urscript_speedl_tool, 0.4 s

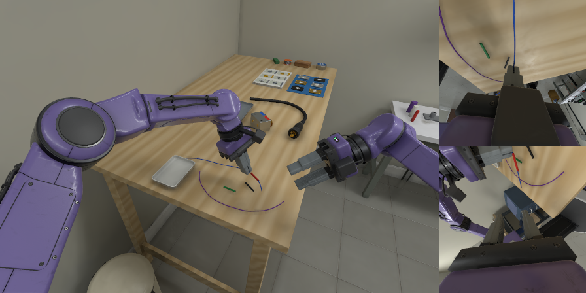R 182 386 386, -87 49 -11, 50 86 -9, 40. L 77 469 501, 34 94 -6, 73 -22 65, 1. Camera 531, 0 61 79, 100 0 0

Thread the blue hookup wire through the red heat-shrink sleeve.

speedl(in_tool([-0.017, -0.004, -0.042, 0.00, 0.00, 0.00]), a=5) # right
rq_move(146) # right
speedl(in_tool([0.068, 0.070, 0.056, 0.10, 0.28, -0.44]), a=5) # left
rq_move(248) # left
